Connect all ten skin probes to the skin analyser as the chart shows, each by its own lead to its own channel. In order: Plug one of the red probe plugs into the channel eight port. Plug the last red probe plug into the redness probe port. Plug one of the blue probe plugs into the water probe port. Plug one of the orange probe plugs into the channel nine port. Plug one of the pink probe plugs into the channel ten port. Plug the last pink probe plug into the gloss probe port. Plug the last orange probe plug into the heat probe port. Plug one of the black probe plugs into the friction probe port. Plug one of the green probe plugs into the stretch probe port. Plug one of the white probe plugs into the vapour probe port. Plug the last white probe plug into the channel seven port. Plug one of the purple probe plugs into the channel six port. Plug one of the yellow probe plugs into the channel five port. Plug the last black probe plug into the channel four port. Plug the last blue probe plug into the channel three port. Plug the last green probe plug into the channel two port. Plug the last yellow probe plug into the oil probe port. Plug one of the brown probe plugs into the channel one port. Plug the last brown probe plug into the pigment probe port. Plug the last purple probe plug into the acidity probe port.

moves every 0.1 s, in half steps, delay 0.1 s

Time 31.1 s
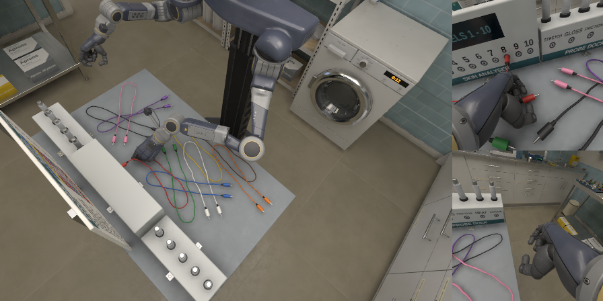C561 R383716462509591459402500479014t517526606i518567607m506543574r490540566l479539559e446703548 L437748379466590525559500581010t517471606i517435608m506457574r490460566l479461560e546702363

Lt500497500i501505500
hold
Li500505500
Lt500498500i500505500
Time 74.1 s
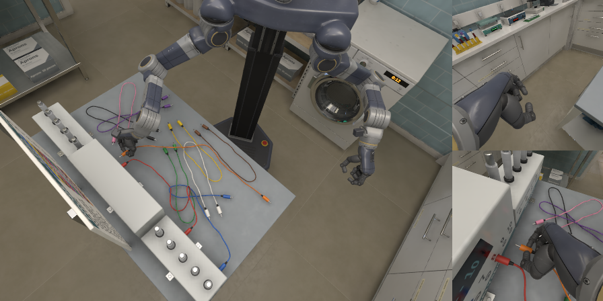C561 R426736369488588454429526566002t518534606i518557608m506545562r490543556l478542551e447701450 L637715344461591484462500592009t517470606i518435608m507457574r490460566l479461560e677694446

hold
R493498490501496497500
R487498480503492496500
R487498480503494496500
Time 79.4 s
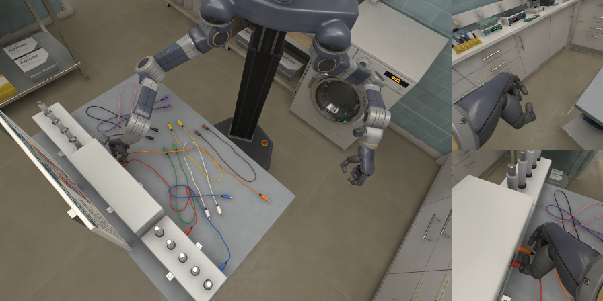C561 R420732363490589455430525566012t517528607i517565608m506543574r490540566l479539559e446695445 L637715344461591484462500592009t517470606i518435608m507457574r490460566l479461560e677694446

R495478547505476506500e483498556
R497488555506468508500e484500571
R497494555505466511500
R499498555503466510500
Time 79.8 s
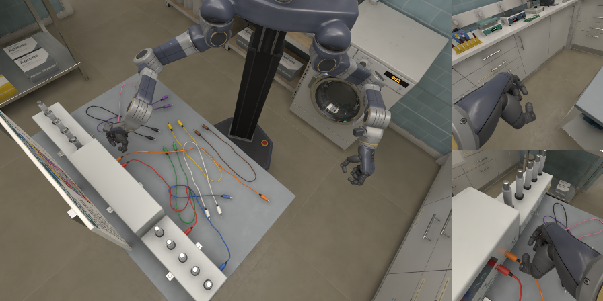C561 R420728373493590457416519552011t518529607i517565608m506543574r490541566l479539559e443696459 L637715344461590484462500592009t517470606i518435608m507457574r490460566l479461560e677694446

R499498556503466510500
R498498557504466512500e505504585
R496500558504466512500e509498589
R497500560502466513500e519500591
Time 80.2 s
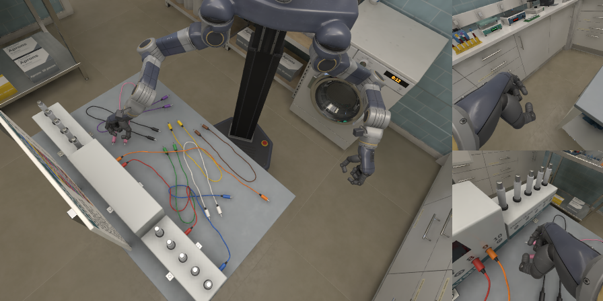C561 R419728385497590458405510528010t518529607i517565608m506543574r490541566l479539559e444697478 L637715344461590484462500592009t517470606i518435608m507457574r490460566l479461560e678694446

R499506555501468511500e527504589
R498510548500470509500e529500579
R498510537499478507500
R500508527500486504500
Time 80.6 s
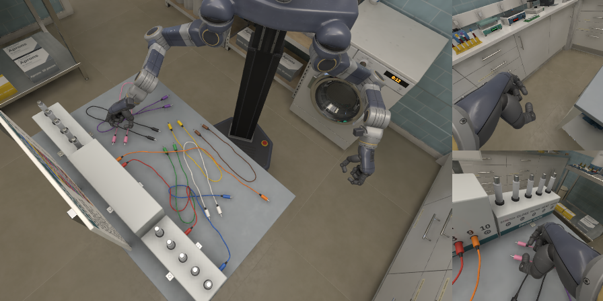C561 R419729396499591458400502506010t518529607i517565608m506543574r490541566l479539559e450697495 L637715344461590484462500592009t517470606i518435608m507457574r490460566l479461560e677694446

R500506513499492503500
hold
R501500502500500500500
hold
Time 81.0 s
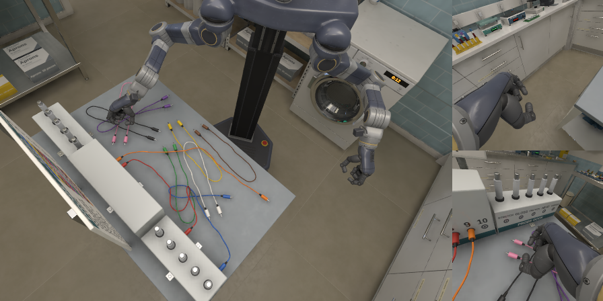C561 R419730398500590457400500500010t518529607i517565608m506543574r490541566l479539559e452698498 L637715344461591484462500592009t517470606i518435608m507457574r490460566l479461560e678694445

Rt500497500i500503500
R499506498
R500518491
R502534481
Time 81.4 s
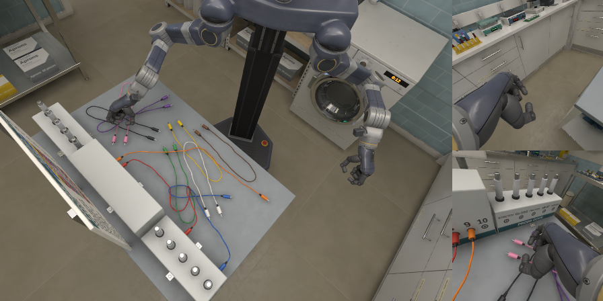C561 R419731398500591458400500501014t518527607i517567608m506543574r490541566l479539559e452699497 L637715344461591484462500592009t517470606i518435608m507457574r490460566l479461560e678694446

R501546475500498500500
R501554475e502518477
R501552479e503516480
R501542488e507516487
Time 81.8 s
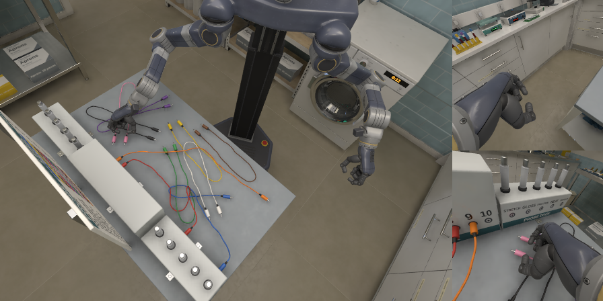C561 R419741393501591458400500500015t518526607i517568608m506543574r490541566l479539559e452702493 L637715344461591484462500592009t517470606i518435608m507457574r490460566l479461560e678694445

R501530497
R503520501
R501512502
R499504503
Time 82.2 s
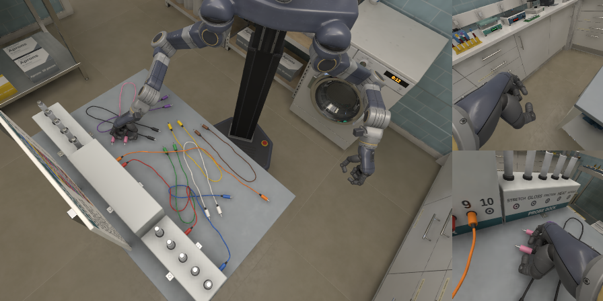C561 R419748391500591458400500500015t518526607i517568608m506543574r490541566l479539559e454705492 L637715344461591484462500592009t517470606i518435608m507457574r490460566l479461560e677694446

R499502503
Rt499500500
hold
Ri499500500
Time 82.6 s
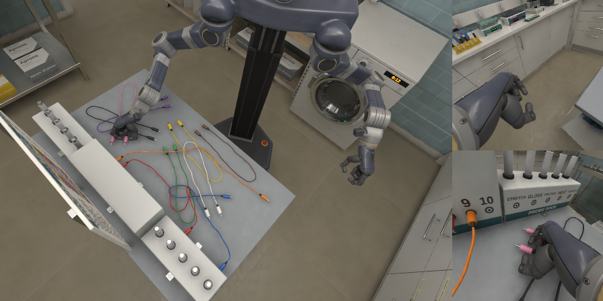C561 R419748391500591458400500500015t518526607i518567608m506543574r490541566l479539559e454705492 L637715344461590484462500592009t517470606i518435608m507457574r490460566l479461560e678694446

hold
Rt499501500
hold
Rt499505500i500496500
Rt500505500i501495500
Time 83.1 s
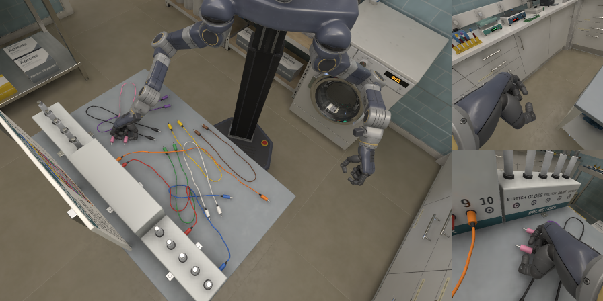C561 R419748391500591458400500500014t518526606i517567608m506543574r490541566l479539559e454705492 L637715344461590484462500592009t517470606i518435608m507457574r490460566l479461560e678694446

Ri501495500
Ri501495500
Rt500502500i501495500
Ri500495500
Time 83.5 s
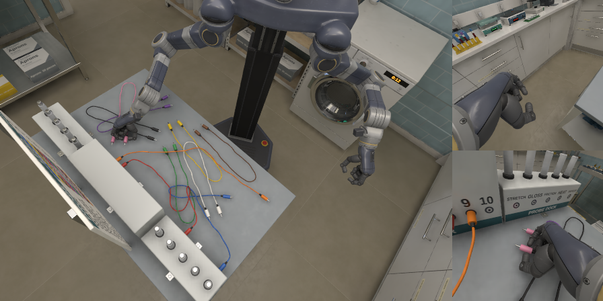C561 R419748391500591458400500500007t518531606i518561608m506543574r490541566l479539559e454705492 L637715344461590484462500592009t517470606i518435608m507457574r490460566l479461560e678694446

Rt499503500i500495500
Rt500501500i499500500
Rt500504498i501496498m500500499r500500499l500500499
Rt501508496i502492495m500500497r500500497l500500498
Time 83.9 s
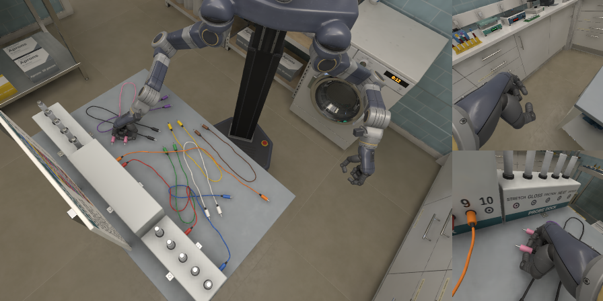C561 R419748391500591458400500500004t518532606i518558608m506543574r490541566l479539559e454705492 L637715344461591484462500592009t517470606i518435608m507457574r490460566l479461560e678694446

Rt501511494i502489493l501500497
R501494502t500508496i501491495m500500497r500500497
R501484502t500506498i501494498m500500497r500500497l501501497
R501466497501506497500t500504499m500500497r500500497
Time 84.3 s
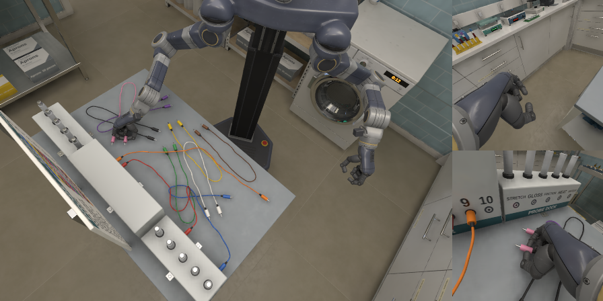C561 R419748391500591458400500500002t518534605i519557607m506544571r490540563l479539557e454705492 L637715344461591484462500592009t517470606i518435608m507457574r490460566l479461560e678694446

R503452492500514496500i501494498m500500497r500500497l500500498e477486473
R503444485499522494500m500500497r500500497l500500498e473486460
R503440480500528491500m500500497l500500498e471486447
R503442479499532489500t500505497i501493496m500500497r500501497l500501498e473486438
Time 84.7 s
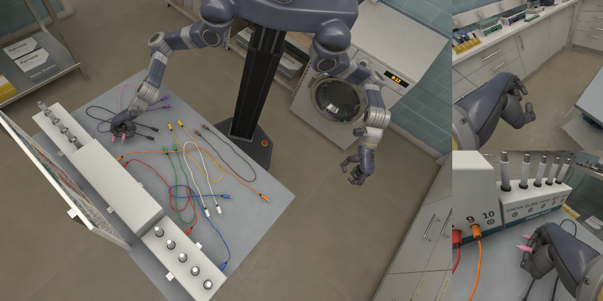C561 R419737389499591458401504512002t518534606i518557608m507544566r490540559l479539553e448702483 L637715344461591484462500592009t517470606i518435608m507457574r490460566l479461560e678694446

R504448478496534488500t501506497i502492496e477486433
R504464478496536488500t501508496i502491495m500501498l500501499e483490435
R504482478496536488500t501509495i502490494r499501499l500501499e491496437
R504494478495534489500t501507496i501491495e497500441
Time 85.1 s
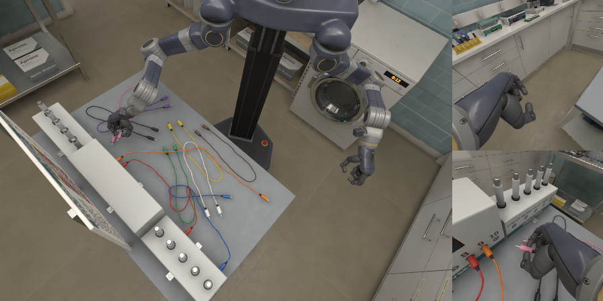C561 R420728384496590457407512534002t518534606i519557608m507544564r491541557l479540552e445700473 L637715344461591484462500592009t517470606i518435608m507457574r490460566l479461560e677694446

R504500478495534489500t501504498i501494497m500501499r499501499l500501499e500500446
R503508479493534490500t500504498r500501499e504504451
R503516479494530492500e508506458
R503528479495522494500
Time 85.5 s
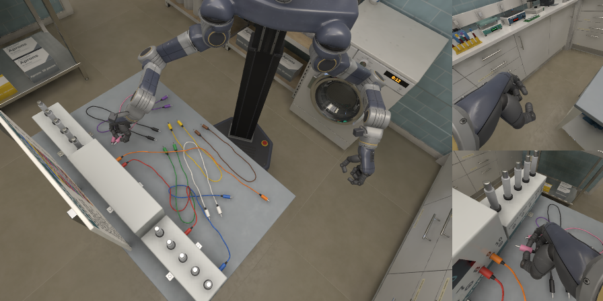C561 R420729378491588454422523559003t518534606i519557608m507545562r490542556l478542551e446701459 L637715344461591484462500592009t517470606i518435608m507457574r490460566l479461560e677694446

R502534481496516496500
R498530487
R498518492500504500500
R501508497
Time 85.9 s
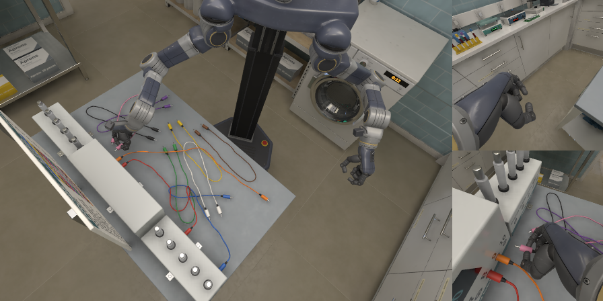C561 R420735374489588453429526566003t518534606i519557608m507545562r490542556l478542551e448703455 L637715344461591484462500592009t517470606i518435608m507457574r490460566l479461560e677694446

hold
R499500503
hold
R498500501
R493500495500506500500
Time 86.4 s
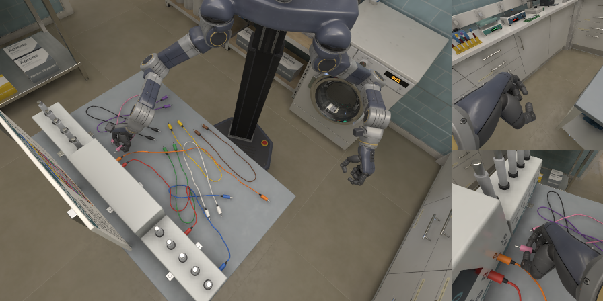C561 R420736374488588453430526566003t518534606i519557608m507545562r490542556l478542551e448703455 L637715344461591484462500592009t517470606i518435608m507457574r490460566l479461560e677694446

R488500486500512500500
R487498484500510500500
R487498487
R488498490
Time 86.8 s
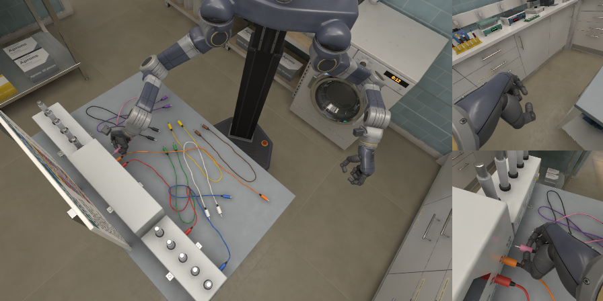C561 R418737371486588454434526570003t518534606i519557608m507545562r490542556l478542551e448702451 L637715344461591484462500592009t517470606i518435608m507457574r490460566l479461560e677694446

R489498492
R492498493498502501500
R495498494498504501500
R496498496t502504498i501493496r500501500
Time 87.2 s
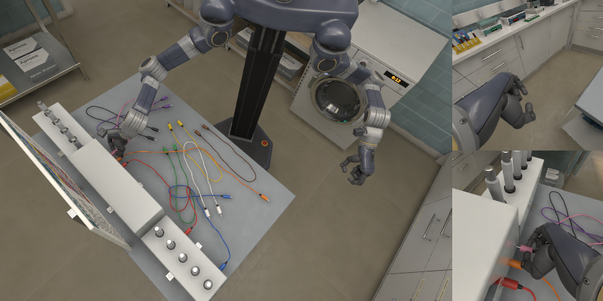C561 R416736369485588454434526571003t517534606i519557608m507545562r490542556l478542551e448701448 L637715344461590484462500592009t517470606i518435608m507457574r490460566l479461560e677694446

R496498497500502500500t502506497i501492495
Rt502507497i501491495
Rt503508496i502490494
Rt503512494i503487492m500500501
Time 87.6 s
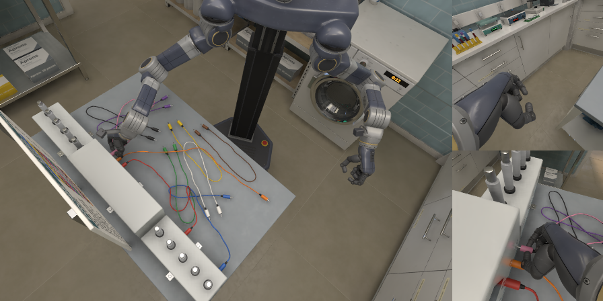C561 R416736368484588454435526572002t517534606i518557608m507545562r490543556l478542551e448700447 L637715344461590484462500592009t517470606i518435608m507457574r490460566l479461560e677694446

R494500496500504500500t504518489i504482487l500500501
R492500493500510500500t504519489i504481487e496488484
R489498492500514500500t504520488i504480487
R490498494500514500500
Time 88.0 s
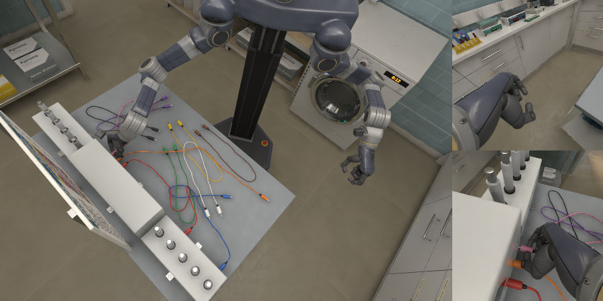C561 R415736368483588455438526574002t517534606i519557607m507545563r490543556l478542551e448699446 L637715344461590484462500592009t517470606i518435608m507457574r490460566l479461560e678694446

R489498492498512501500m500500499l501500500
R487498491498510501500
R486500489500510500500
R486500489500508500500
